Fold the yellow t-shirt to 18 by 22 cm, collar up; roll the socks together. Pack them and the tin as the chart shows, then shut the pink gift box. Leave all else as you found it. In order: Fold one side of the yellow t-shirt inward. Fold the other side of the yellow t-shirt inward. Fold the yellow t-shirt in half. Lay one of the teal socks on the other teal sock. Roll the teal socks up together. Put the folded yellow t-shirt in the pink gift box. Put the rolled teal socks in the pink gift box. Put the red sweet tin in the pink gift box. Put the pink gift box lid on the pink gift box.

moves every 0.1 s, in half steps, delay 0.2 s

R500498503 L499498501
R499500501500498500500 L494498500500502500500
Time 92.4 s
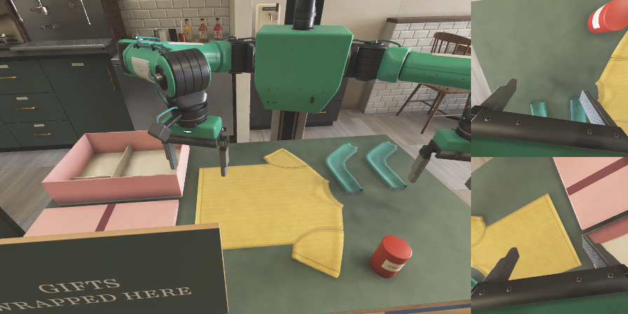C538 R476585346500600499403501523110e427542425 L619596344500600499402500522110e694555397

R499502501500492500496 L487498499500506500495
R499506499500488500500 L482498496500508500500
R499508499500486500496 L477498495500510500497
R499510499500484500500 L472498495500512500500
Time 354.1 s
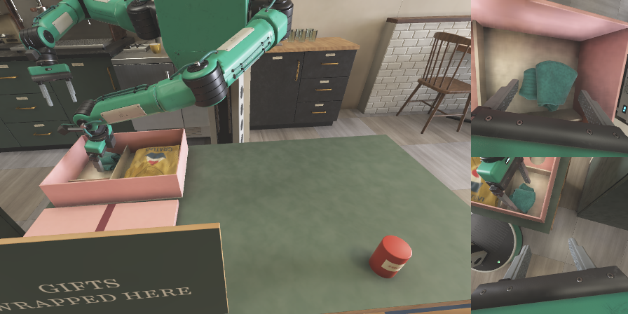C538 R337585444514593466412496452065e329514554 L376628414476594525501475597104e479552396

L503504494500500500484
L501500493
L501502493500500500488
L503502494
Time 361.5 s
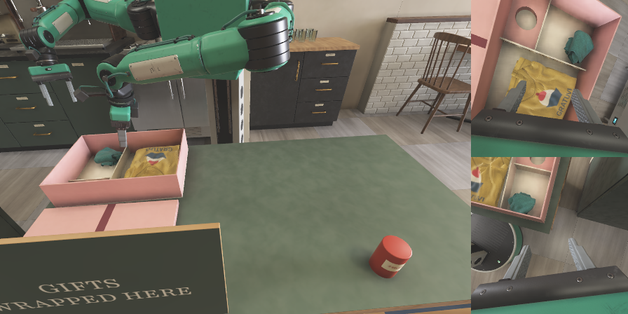C538 R337585444515593466412496452065e329515554 L412594399471595510472481594078e517524376

L576490481493484499503e562476495
L579492478494482497500e565476498
L581494478496480499500e571484501
L586494474497480500500e582488503
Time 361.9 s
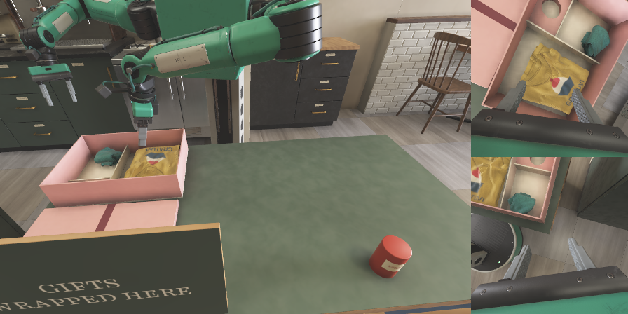C538 R338585444515593466412496452065e329515554 L426592395470595503462485591081e529520375

L587494472499480499500e581486508
L591496471497480497500
L593496469496480499500
L594494468496478499500
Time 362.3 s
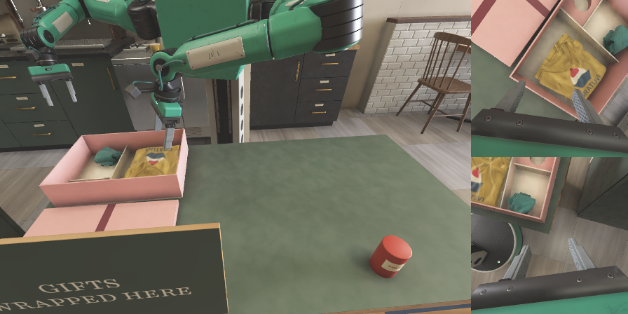C538 R338585444515593466412496452065e329514554 L445591389471596496447488584081e547516376

L595496466497476497503e588490526
L598496463499476499500e590490533
L598496461496478499500
L598498461496478499500
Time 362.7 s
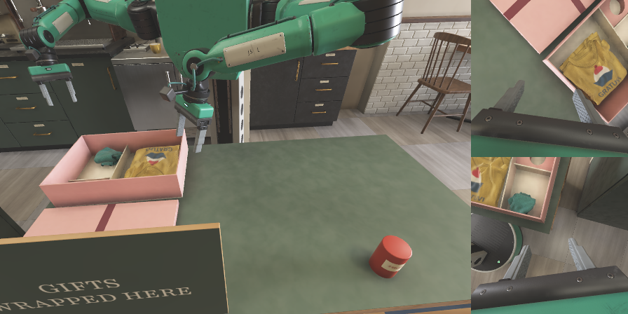C538 R337585444515593466412496452065e329515554 L469590380473596488432490572084e573514383

L598496461497476497500
L599496459497476497500e581500549
L599498459496476499500e576500553
L599500459496476499500e568504553
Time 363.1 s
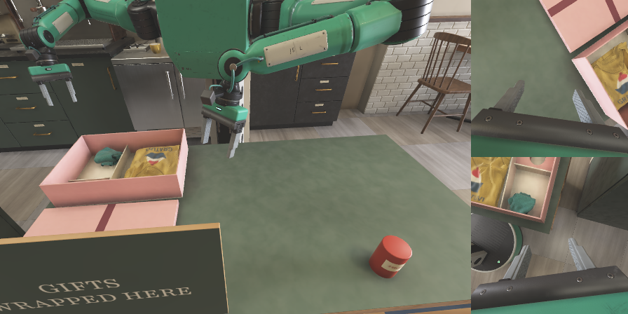C538 R337585444515593466412496452065e329514554 L490589371477595481420493560084e592515393

L599498459497476497500e562508553
L599498459497476497500e557508554
L599502459496476499503e551510554
L598502458496476499500e545508551
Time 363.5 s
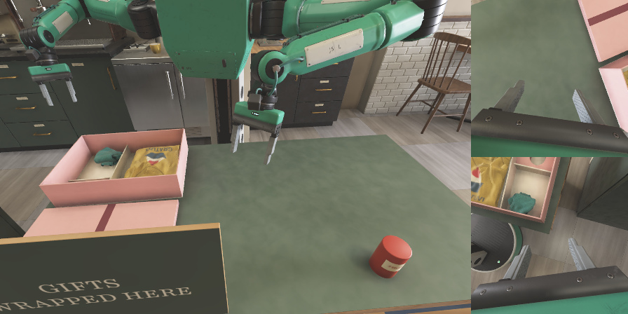C538 R338585444514593466412496452065e329514554 L509589362481595476411494546084e604516402

L598502458497476497500
L595504458497478497500
L595508458496478499500
L592508458496478499500
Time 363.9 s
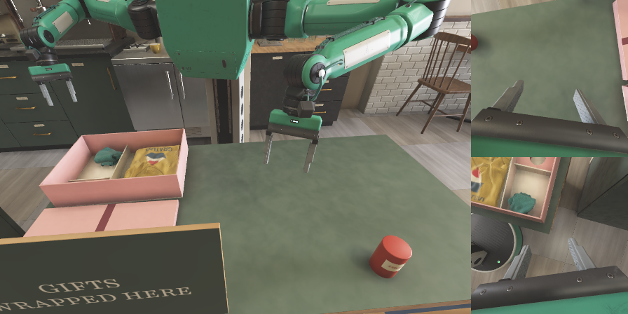C538 R338585444514593466412496452065e329514554 L531590352487595470404496529087e615518414

L589508458497480497500
L584510458497480497500e512498519
L577512460497480497503
L571510460496482496500
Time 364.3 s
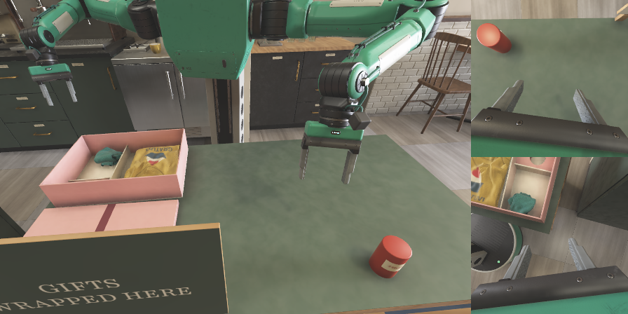C538 R338585444514593466412496452065e329514554 L551592343493594467401497513087e621521422

L568512463497482497500
L563512463496482499500
L556512465496484499500
L550512468499484499500
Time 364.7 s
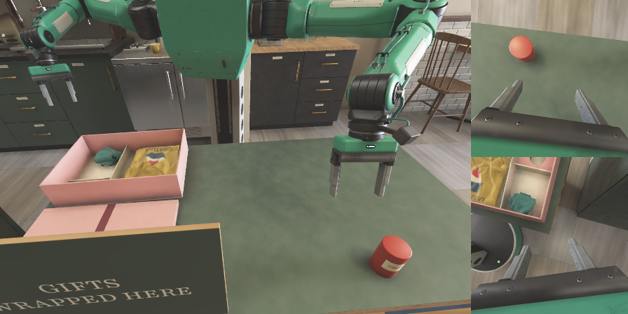C538 R338585444514593466412496452065e329514554 L568596332500593464400499497090e622522424

L543512469499486499500
L536516471497490500500
L530520471497492500500
L526524472499492499500e485498478
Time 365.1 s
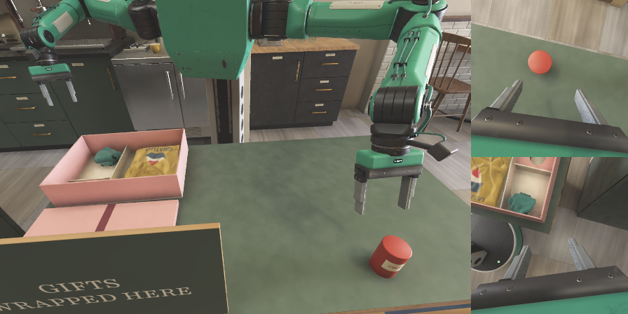C538 R338585444514593466412496452065e329514554 L578599325504593463401499487090e621523422

L522526474499494499500
L516520477500496500500
L512518484500496500500
L507508490
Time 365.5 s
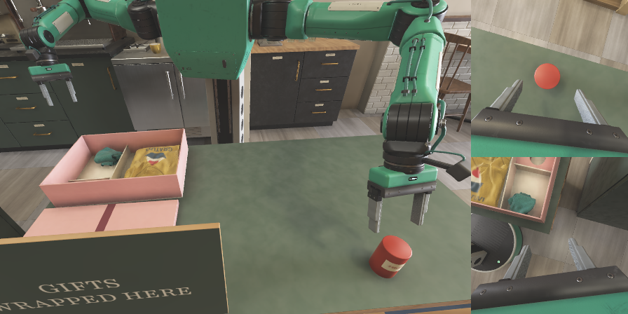C538 R338585444514593466412496452065e329515554 L583604319506593463401500483090e619523419

hold
L500498503
hold
hold
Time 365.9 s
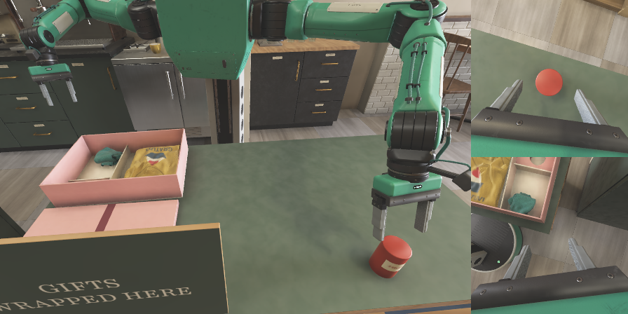C538 R338585444514593466412496452065e329514554 L584606317507593463402500482090e617524417

hold
hold
L497498503
hold
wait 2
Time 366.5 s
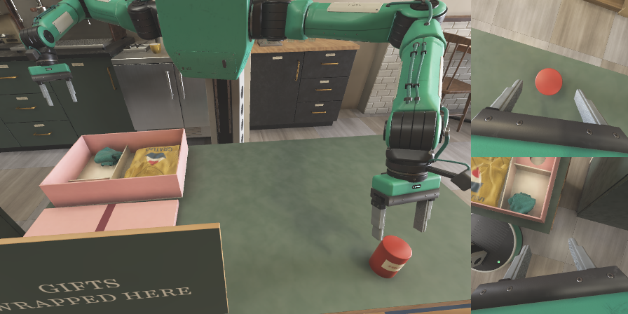C538 R338585444514593466412496452065e329514554 L584606317507593463402500482090e617524417

L503512500500498500497
L503524497
L503536494500500500493
L504540493500500500489
L504544490
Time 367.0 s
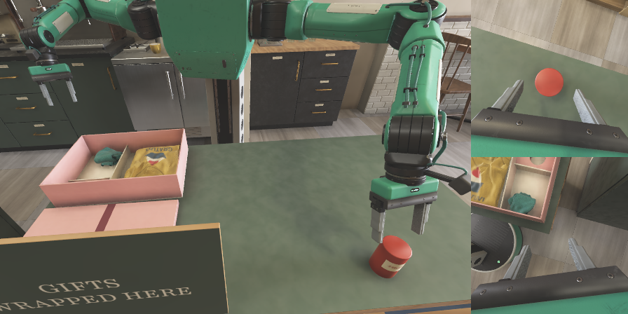C538 R338585444514593466412496452065e329514554 L584610316507593463402500481082e616525415

L504542487500498500496
L504534487
L501524490e482504478
L501512496e488498486
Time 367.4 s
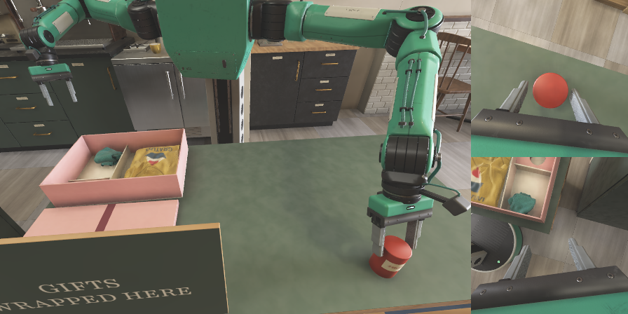C538 R338585444514593466412496452065e329514554 L585619314507593464402500480072e613528411

Le497502497
hold
hold
L500498503500500500494
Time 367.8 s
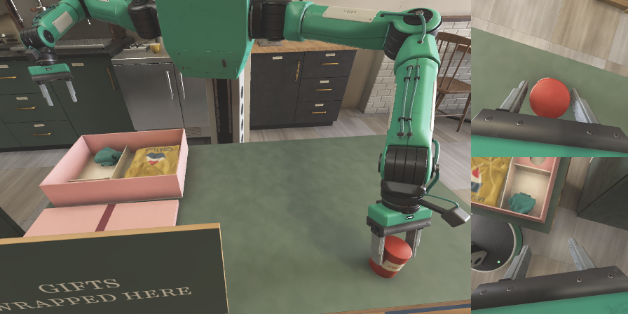C538 R338585444514593466412496452065e329514554 L585623312507593463402500480072e611529409

hold
L501498501500500500494
L501498501500500500494
L499498501500500500494
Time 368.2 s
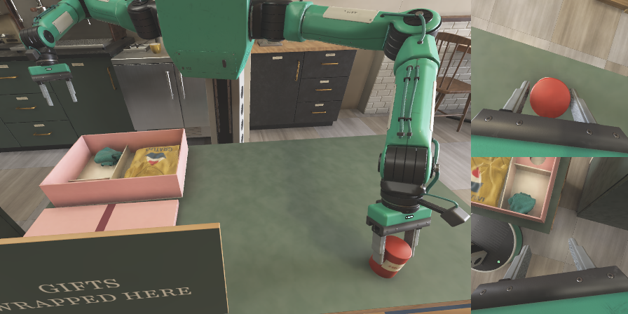C538 R338585444514593466412496452065e329514554 L585623312507593464402500480066e611529409

L499498501500500500494
L501498501500500500494
L501498501
hold
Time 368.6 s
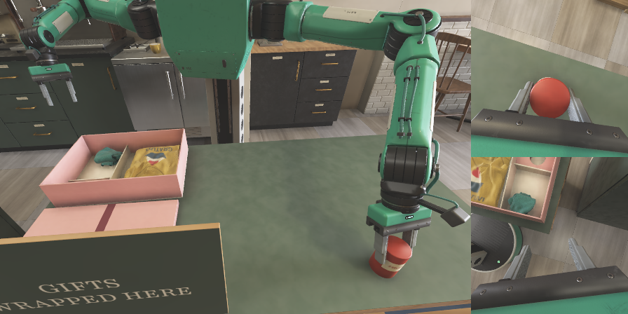C538 R338585444514593466412496452065e329514554 L585623312507593464402500480055e611529409

L500498503500500500494
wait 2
L499484501
L499470501
L499460501
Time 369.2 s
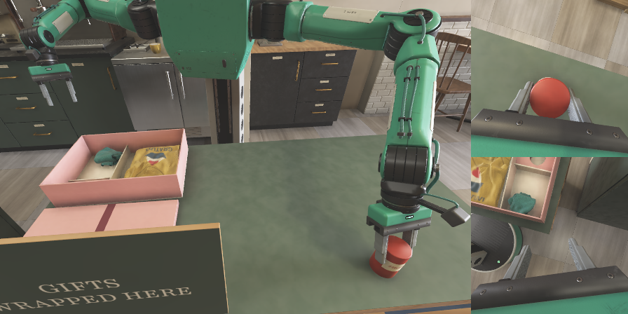C538 R338585444514593466412496452065e329514554 L585622312507593464402500480055e611529409

L496458502
L492458503500502500500
L490460505
L485460507500504500500
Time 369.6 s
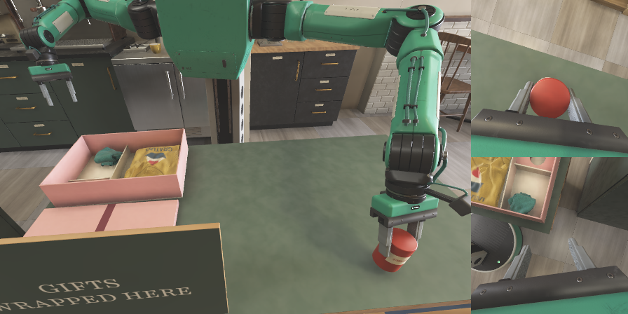C538 R338585444514593466412496452065e329514554 L584615313507593464402500480055e613527411

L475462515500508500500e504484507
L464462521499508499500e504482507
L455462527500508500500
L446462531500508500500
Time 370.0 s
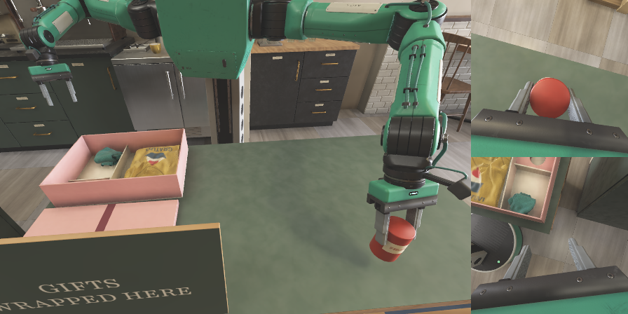C538 R338585444514593466412496452065e329514554 L578605315506593463401501485055e615523414

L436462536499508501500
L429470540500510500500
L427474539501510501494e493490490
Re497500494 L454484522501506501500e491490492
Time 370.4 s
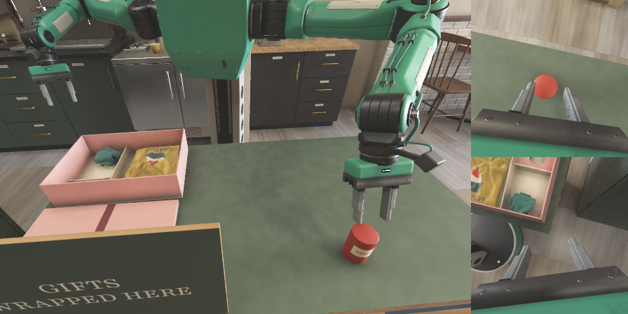C538 R338585444514593466412496452065e329514554 L567599322504593462400500491049e616522415

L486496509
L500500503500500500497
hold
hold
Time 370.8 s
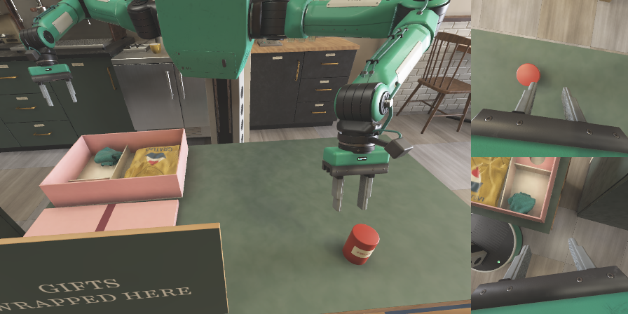C538 R337585444514593466412496452065e329514554 L558596326502593463400500495040e615520414

L510502507500500500510
L522508512500500500527
L530514515
L533518515500500500520
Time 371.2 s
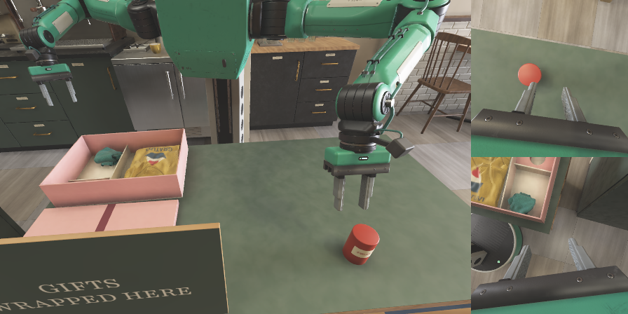C538 R338585444514593466412496452065e329514554 L561597327502593463400500495065e617521416

L533526509
L531532502
L531540493
L528546485
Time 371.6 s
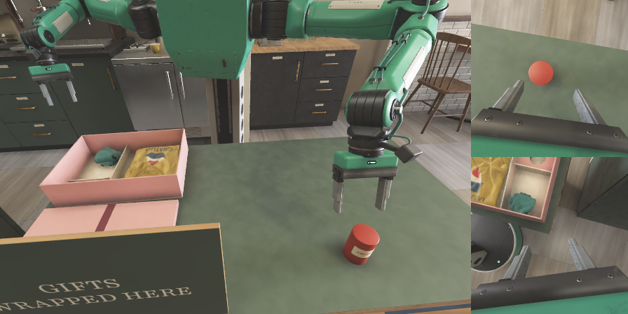C538 R338585444514593466412496452065e329514554 L567602329502593463400500495085e619522419

L518548481499500501500
L508548483499500501496
L502548483e479508469
L501546482500500500490
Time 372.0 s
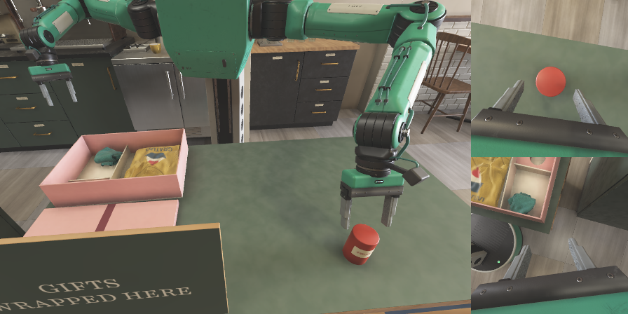C538 R338585444514593466412496452065e329514554 L572614325502593463400500495085e617526417

L500540483
L501536487500500500497
L501528490
L501520493
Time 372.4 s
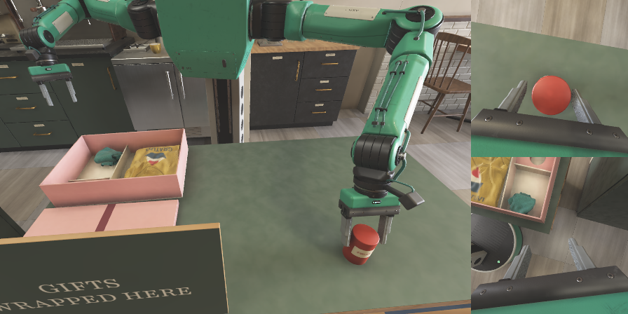C538 R338585444514593466412496452065e329514554 L572623321502593463400500495072e614528412

L500510497
hold
hold
L500498503499500499460
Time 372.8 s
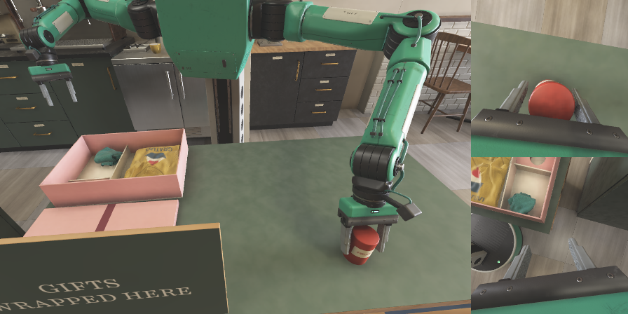C538 R338585444514593466412496452065e329514554 L572627319502593463400500495072e611530409

L500498503499500499460
L501498501500500500460
L501498501500500500490
L501498501500500500490
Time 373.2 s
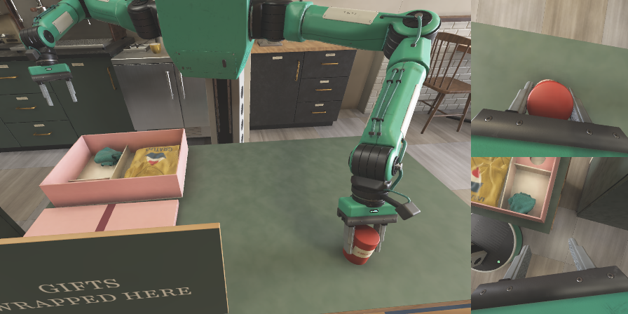C538 R338585444514593466412496452065e329514554 L572627319502593463400500495055e611530409

L500498503500500500490
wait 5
L501494501
L501488501
L500482500
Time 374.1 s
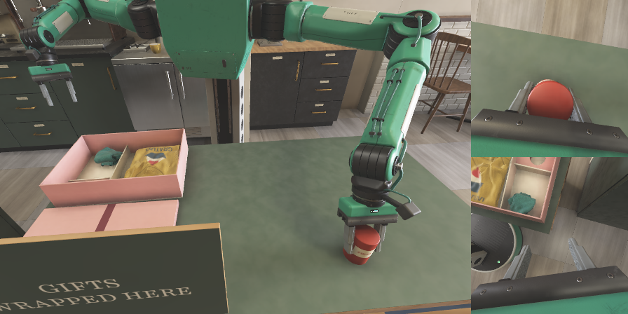C538 R338585444514593466412496452065e329514554 L572627319502593463400500495055e611530410

L499482501
L499488501
hold
hold
